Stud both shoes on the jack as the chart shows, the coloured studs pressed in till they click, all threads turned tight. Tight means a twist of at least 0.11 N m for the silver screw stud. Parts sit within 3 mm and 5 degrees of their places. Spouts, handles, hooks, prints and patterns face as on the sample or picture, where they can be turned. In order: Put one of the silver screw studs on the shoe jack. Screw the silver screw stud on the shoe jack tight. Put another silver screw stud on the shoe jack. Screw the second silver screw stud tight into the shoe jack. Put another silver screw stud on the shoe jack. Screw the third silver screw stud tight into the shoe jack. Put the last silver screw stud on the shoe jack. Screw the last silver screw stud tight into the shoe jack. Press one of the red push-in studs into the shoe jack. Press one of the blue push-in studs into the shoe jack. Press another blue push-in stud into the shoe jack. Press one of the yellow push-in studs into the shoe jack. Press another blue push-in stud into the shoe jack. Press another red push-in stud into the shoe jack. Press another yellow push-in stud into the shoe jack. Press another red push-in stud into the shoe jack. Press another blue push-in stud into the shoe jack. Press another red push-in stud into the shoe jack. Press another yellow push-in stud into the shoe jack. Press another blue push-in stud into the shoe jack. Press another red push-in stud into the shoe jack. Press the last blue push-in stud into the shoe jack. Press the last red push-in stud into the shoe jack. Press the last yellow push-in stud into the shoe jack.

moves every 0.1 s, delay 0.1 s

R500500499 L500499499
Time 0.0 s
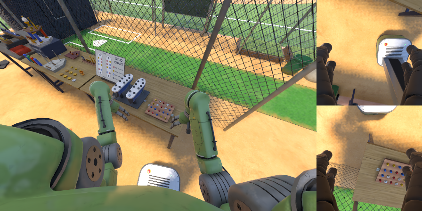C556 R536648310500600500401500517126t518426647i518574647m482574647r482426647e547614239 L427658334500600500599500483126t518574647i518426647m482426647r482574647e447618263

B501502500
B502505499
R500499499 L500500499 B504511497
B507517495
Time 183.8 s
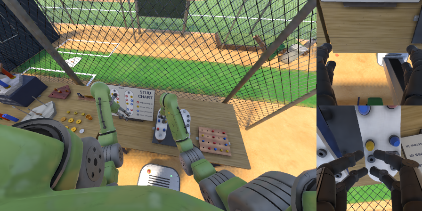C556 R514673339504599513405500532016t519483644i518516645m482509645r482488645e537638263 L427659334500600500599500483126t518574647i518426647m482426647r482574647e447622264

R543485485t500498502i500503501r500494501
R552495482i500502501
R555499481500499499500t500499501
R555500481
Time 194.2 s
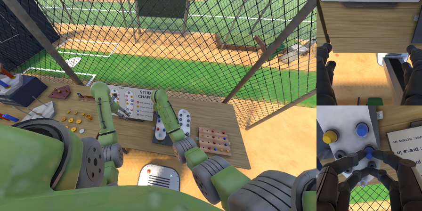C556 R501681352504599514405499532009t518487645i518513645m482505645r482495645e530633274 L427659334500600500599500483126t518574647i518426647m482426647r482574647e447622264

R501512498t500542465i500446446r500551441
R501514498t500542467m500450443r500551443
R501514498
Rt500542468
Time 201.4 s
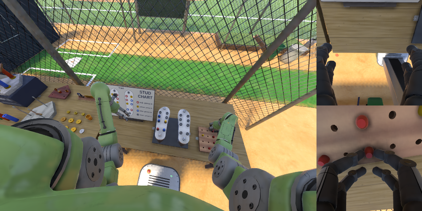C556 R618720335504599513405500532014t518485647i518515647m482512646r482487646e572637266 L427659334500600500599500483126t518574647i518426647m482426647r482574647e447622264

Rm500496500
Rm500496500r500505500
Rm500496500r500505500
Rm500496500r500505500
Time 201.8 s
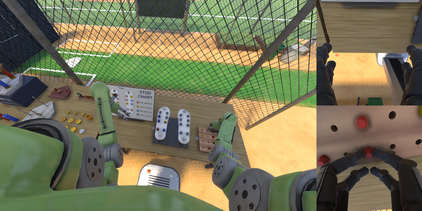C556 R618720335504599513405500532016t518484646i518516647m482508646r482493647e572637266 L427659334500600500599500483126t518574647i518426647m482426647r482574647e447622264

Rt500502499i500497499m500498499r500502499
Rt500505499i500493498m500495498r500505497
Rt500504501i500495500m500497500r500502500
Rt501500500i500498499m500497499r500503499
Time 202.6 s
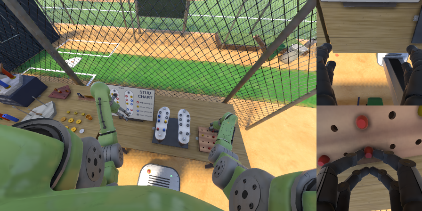C556 R618720335504599513405500532012t518485646i518514646m482506647r482494647e572637266 L427659334500600500599500483126t518574647i518426647m482426647r482574647e447622264

hold
R500491499i500494498
R499481499
R497470500
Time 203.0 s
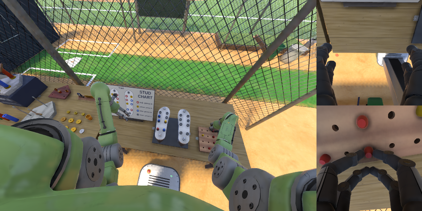C556 R618718335504599513405500532012t518485646i518514646m482507647r482495647e572637265 L427659334500600500599500483126t518574647i518426647m482426647r482574647e447622264

R493461500
R483456502
R473455503
R465458505
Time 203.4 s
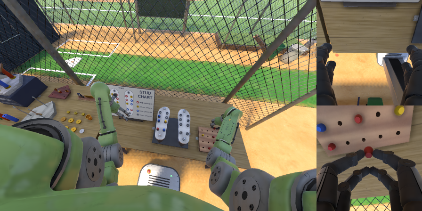C556 R611699336505599514405500532012t518485646i518514646m482507647r482495647e567639262 L427659334500600500599500483126t518574647i518426647m482426647r482574647e447622264

R461462505
R458464505
R457464505
R456467506
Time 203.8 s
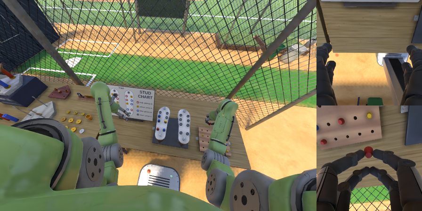C556 R596685338505599514405500532012t518485646i518514646m482507647r482495647e562639261 L427659334500600500599500483126t518574647i518426647m482426647r482574647e447622264

R454470506
R452474506
R449478507
R448483507
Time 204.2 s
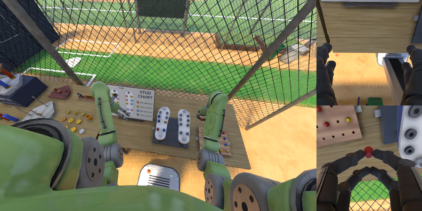C556 R574672341505599514405500532012t518485646i518514646m482507647r482495647e555638262 L427659334500600500599500483126t518574647i518426647m482426647r482574647e447622264

R447487507
R446492507
R446496507
R446499506
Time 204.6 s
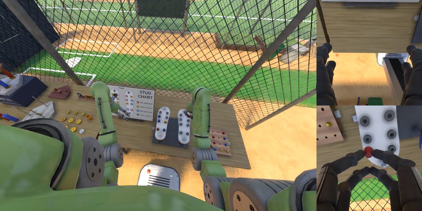C556 R551669345505599513405501532012t518485646i518514646m482507647r482495647e548636265 L427659334500600500599500483126t518574647i518426647m482426647r482574647e447622264

R446499506
R446499506
R447500506
R452505506
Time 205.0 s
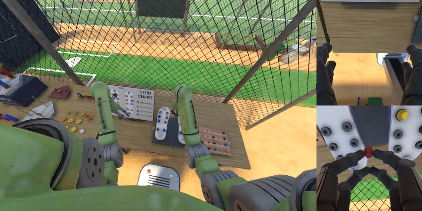C556 R530669347505599513405501532012t518485646i518514646m482507647r482495647e542635268 L427659334500600500599500483126t518574647i518426647m482426647r482574647e447622264

R459511505
R475516502
R490518500
R499513499i501494498
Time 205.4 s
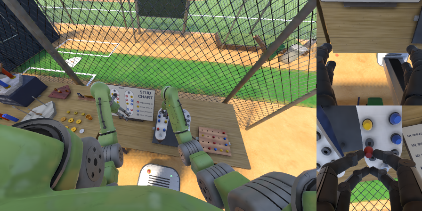C556 R515675349505599513405501532012t518485646i518514646m482507647r482495647e536635271 L427659334500600500599500483126t518574647i518426647m482426647r482574647e448622263

Ri501494498
Ri501494498
Ri501494498
Ri501494498
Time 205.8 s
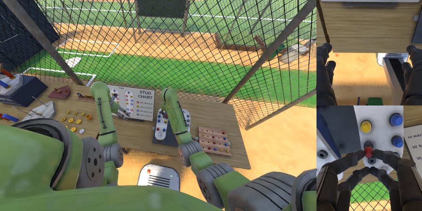C556 R515676349505599513405500532012t518485646i518514646m482507647r482495647e536636270 L427659334500600500599500483126t518574647i518426647m482426647r482574647e447622264

Ri502494498
Ri502494498
R502499498i502494498
Ri502494498
Ri502494498
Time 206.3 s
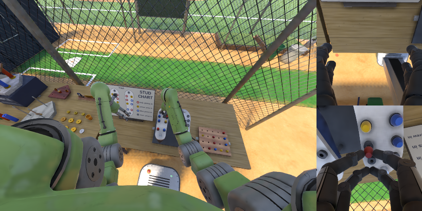C556 R515676349504599513405500532012t518485646i518514646m482507647r482495647e536636270 L427659334500600500599500483126t518574647i518426647m482426647r482574647e447622264

Ri502494498
Ri502494498
R500502499i502494498
R500505500i502494498
R501507500i502494498
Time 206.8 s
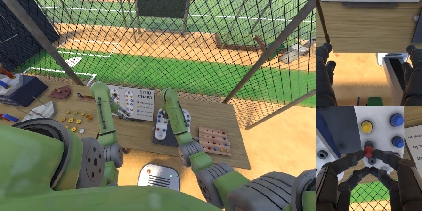C556 R515677349504599513405500532012t518485646i518514646m482507647r482495647e536636270 L427659334500600500599500483126t518574647i518426647m482426647r482574647e447622264

R501506500i502494498
R501506499i502494498
R501506498i502494498
R501504498i502494498
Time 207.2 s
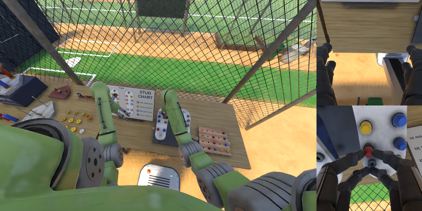C556 R515681349505599513405500532012t518485646i518514646m482507647r482495647e536636270 L427659334500600500599500483126t518574647i518426647m482426647r482574647e447622264

Ri502494498
R500500499i502494498
Ri502494498
Ri502494498
R501501499t500516493i502478490m500476487r500524487
R501504499t500532482i502458471m500457467r500543466
R501507499t500543466i501445446m500447440r500553439
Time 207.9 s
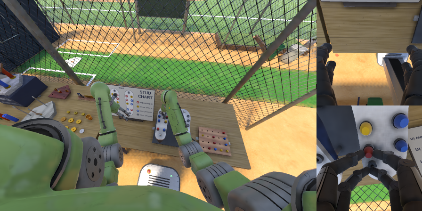C556 R515681349504599513405500532011t518486646i518513646m482506647r482495647e536636270 L427659334500600500599500483126t518574647i518426647m482426647r482574647e447622264

R501509498t500544464i501445444m500446437r500553436
R501511498i501446445
R501514498t500542466i501445445
R501515498t500542467
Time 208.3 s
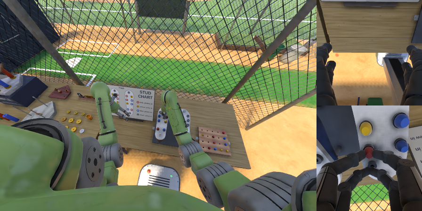C556 R515682351504599514405499532007t518488644i518512645m482505646r482496646e536637271 L427659334500600500599500483126t518574647i518426647m482426647r482574647e447622265

Ri500446447m500447439
R502512498
R502507498
R501503498
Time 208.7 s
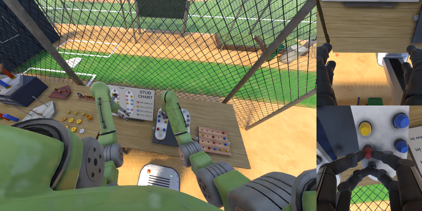C556 R515682351504599513405499532007t518487643i518511644m482505646r482496646e536636271 L427659334500600500599500483126t518574647i518426647m482426647r482574647e447622265

R501499498
R501497498
hold
hold
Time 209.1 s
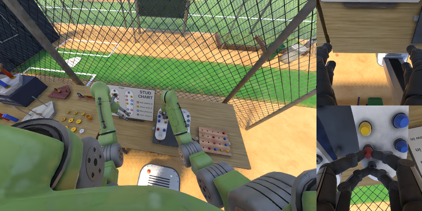C556 R515681349504599513405500532007t518487643i518510644m482505646r482496646e536636269 L427659334500600500598500483126t518574647i518426647m482426647r482574647e447622263

R501498498t500535479i500455464m500453458r500547457
Rt500513494i500481491m500480489r500520489
Rt500499500i500499500m500500501r500500501
R501498499t500498500i500500499m500501500r500499500
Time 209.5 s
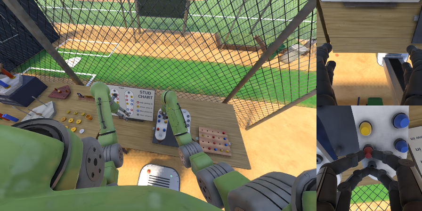C556 R515681349504599513405500532008t518487644i518511645m482505646r482496646e536637269 L427659333500600500599500483126t518574647i518426647m482426647r482574647e447622263

R501495499t500498499i500500499m500501499r500499499
R501491499t500498500i500501499m500501499r500499499
R501484498t500497500i500503500m500503499r500498499
R504478498t500496501i500504501m500507500r500494500
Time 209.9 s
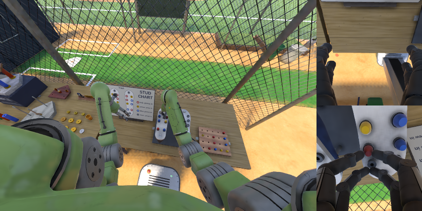C556 R515679349504599513405500532013t518484644i518513644m482508646r482493647e536636270 L427659334500600500599500483126t518574647i518426647m482426647r482574647e447622264

R516475495t500496502i500505501m500511500r500488500
R531477490t500498502i500504501r500488500
R544486486i500504501m500507500r500492500
R552495483
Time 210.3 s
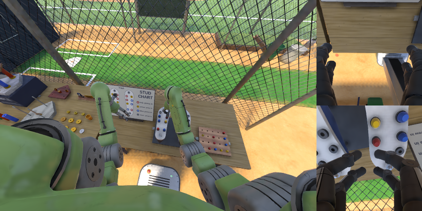C556 R522670347504599514405500532021t518480645i518517645m482517646r482484646e539635269 L427659334500600500599500483126t518574647i518426647m482426647r482574647e447622263

R555499482t500500501i500502501
R556500483
R555501483
R554502483
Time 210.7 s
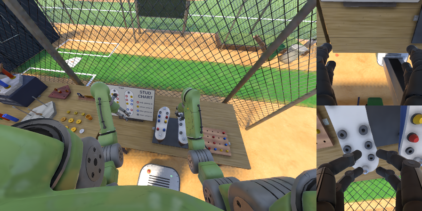C556 R544668341504599514405499532024t518480647i518520646m482520646r482480646e546638262 L427659334500600500599500483126t518574647i518426647m482426647r482574647e447622264

R554506483
R553512483
R550520484
R546527486
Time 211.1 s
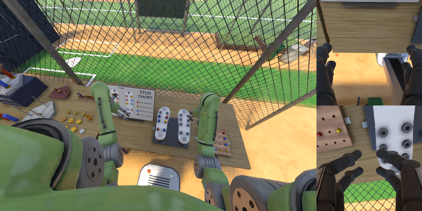C556 R567671334504599513405499532024t518480647i518520646m482520646r482480646e553639256 L427659334500600500599500483126t518574647i518426647m482426647r482574647e447622264

R539536487
R533542489
R528547491
R525549492
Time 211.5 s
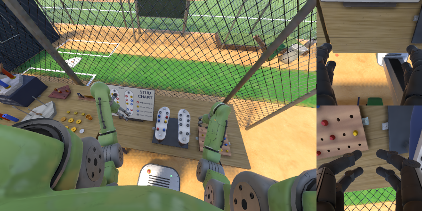C556 R586688329504599513405499532024t518480647i518520646m482520646r482480646e556644250 L427659334500600500599500483126t518574647i518426647m482426647r482574647e447622264

R519548493
R513545495
R508536497
R503526498
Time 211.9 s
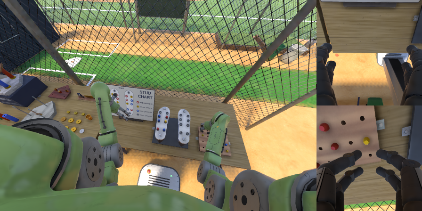C556 R593706326504599513405499532024t518480647i518520646m482520646r482480646e557645249 L427659334500600500599500483126t518574647i518426647m482426647r482574647e447622264

R500513499
R499504500
hold
hold
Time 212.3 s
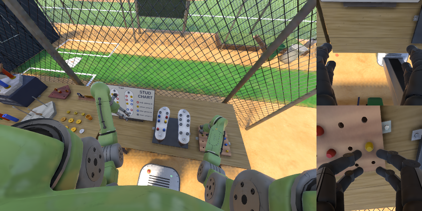C556 R594714326504599513405500532024t518480647i518520646m482520646r482480646e557645249 L427659334500600500599500483126t518574647i518426647m482426647r482574647e447622264

hold
hold
hold
R499500499
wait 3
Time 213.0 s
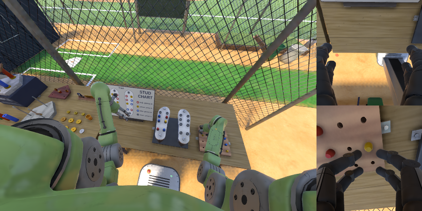C556 R594714326504599513405500532024t518480647i518520646m482520646r482480646e557645249 L427659334500600500599500483126t518574647i518426647m482426647r482574647e447622264

R501507500
R501514500
R500515500
R500512500
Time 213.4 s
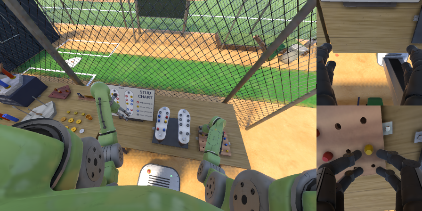C556 R594718327504599513405500532024t518480647i518520646m482520646r482480646e557645250 L427659334500600500599500483126t518574647i518426647m482426647r482574647e447622264

R500507499
hold
hold
Rt500503500i500498500m500498500r500502500
Rt500505500i500495500m500496500r500505500
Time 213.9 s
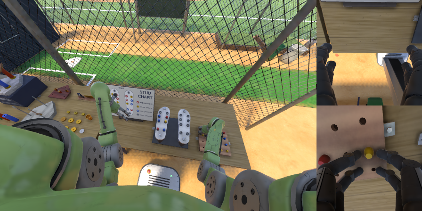C556 R594720327504599513405500532024t518480647i518520646m482520646r482480646e557645250 L427659334500600500599500483126t518574647i518426647m482426647r482574647e447622264

Rt500505500
Rt500505500i500495500m500496500r500505500
Rt500505500i500495500m500496500r500505500
Rt501500500i500499500m500496500r500505500
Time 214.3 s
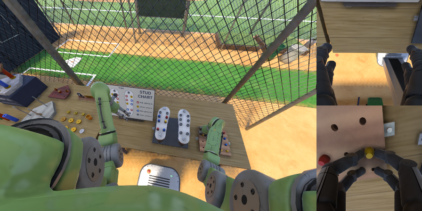C556 R594720327504599513405500532014t518485647i518516647m482515646r482486647e557645250 L427659334500600500599500483126t518574647i518426647m482426647r482574647e447622264

Ri500500499m500496500r500505500
Rt500500499i500500499m500496500r500505500
Rm500496500r500505500
Rm500496500r500505500
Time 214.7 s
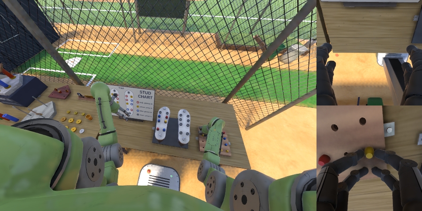C556 R594720327504599513405500532015t518485647i518517647m482511646r482492647e557645250 L427659334500600500599500483126t518574647i518426647m482426647r482574647e447622264

Rm500496500r500504500
Rm500496500
Rm500495500
Rt500503499i500496499m500497499r500504498
Rt500504498i500494498m500495497r500507496
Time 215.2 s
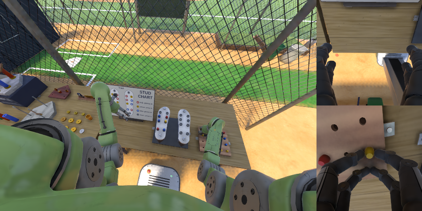C556 R594720327504599513405500532015t518485647i518517647m482508647r482494647e557645250 L427659334500600500599500483126t518574647i518426647m482426647r482574647e447622264

Rr500507497
Rt500504499i500494498m500495497r500507497
hold
hold
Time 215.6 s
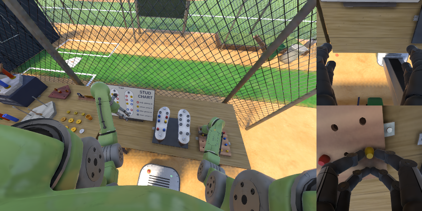C556 R594720327504599513405500532013t518486646i518516646m482508646r482495646e557645250 L427659334500600500599500483126t518574647i518426647m482426647r482574647e447622264

R500491499
R500481499
R498469500500497500500
R495460502500494500500
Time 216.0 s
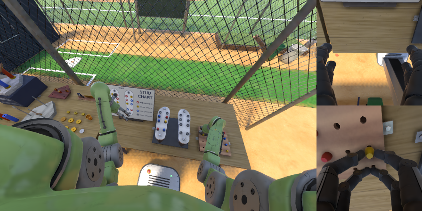C556 R594715326504599513405500532013t518486646i518516646m482508646r482496646e557645249 L427659334500600500599500483126t518574647i518426647m482426647r482574647e447622264

R490453503499493500500
R484450505499493500500
R479449508499493500500
R475450509499493500500
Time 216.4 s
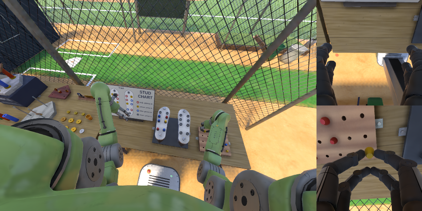C556 R589695328504599514403500522013t518486646i518516646m482508646r482496646e556643250 L427659334500600500599500483126t518574647i518426647m482426647r482574647e447622264

R470454511500493501500
R466458513500493501500
R460465515499493500500
R455472516499493500500
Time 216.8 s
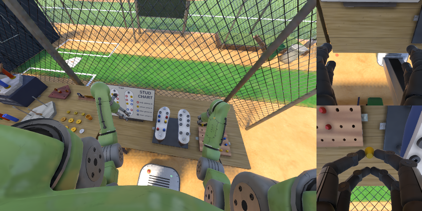C556 R578678333502599514401500514013t518486646i518516646m482508646r482496646e555641254 L427659334500600500599500483126t518574647i518426647m482426647r482574647e447622264

R451480517500493501500
R449487519500493501500
R448493519500493501500
R448497519500493501500
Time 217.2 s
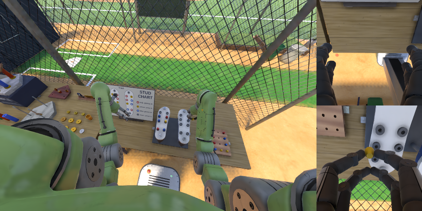C556 R557669341501599513400501503013t518486646i518516646m482508646r482496646e551637261 L427659334500600500599500483126t518574647i518426647m482426647r482574647e447622264

R448499519500493501500
R448499518500493501500
R448499518501493501500
R448500519501493500500
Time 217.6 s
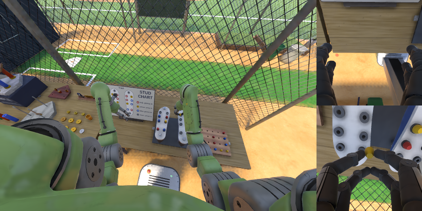C556 R532669350499599512400500492013t518486646i518516646m482508646r482496646e542634272 L427659334500600500599500483126t518574647i518426647m482426647r482574647e447622264

R448500519501493500500
R449500518501493501500
R454504516501494501500
R461510514501494501500
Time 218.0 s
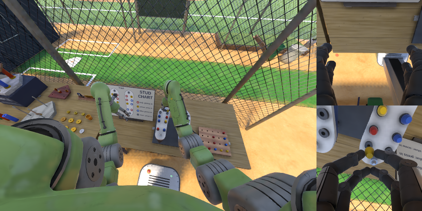C556 R510669358499599513402501482013t518486646i518516646m482508646r482496646e532628280 L427659334500600500599500483126t518574647i518426647m482426647r482574647e447622263

R476516509501493501500
R490519503501493501500
R498513499
hold
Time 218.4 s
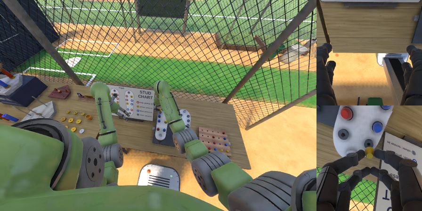C556 R500675361497599513404501473013t518486646i518516646m482508646r482496646e530627282 L427659333500600500599500483126t518574647i518426647m482426647r482574647e448622263

R502499499
hold
hold
hold
